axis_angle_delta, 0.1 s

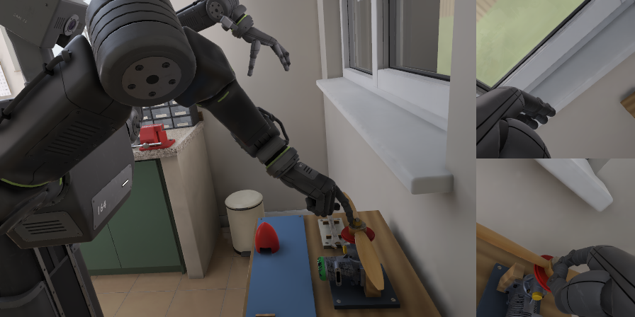R 533 -66 132, 4 -2 -100, 90 -42 5, 0, tips 27 65 79, 23 89 103, 4 34 54, -8 32 49, -18 31 46. L 480 306 386, 0 0 -100, -100 0 0, 81, tips 13 10 103, 18 -89 104, 3 -90 105, -11 -90 102, -24 -88 86. Base. Camera 450 -599 448, -9 94 -31, 99 5 -15

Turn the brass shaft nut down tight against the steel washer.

right position: 1.2 -0.6 0.0; rotation: 0.56 -0.83 0.01 0.2; thumb: 0.0 0.0 0.0; index: 0.0 0.3 -0.1; middle: 0.0 -0.1 0.0; ring: 0.0 0.0 0.0; little: 0.0 0.0 0.0
left position: 0.0 0.0 0.0; rotation: 0.23 0.97 -0.08 0.1
base: 0.0 0.0 0.0
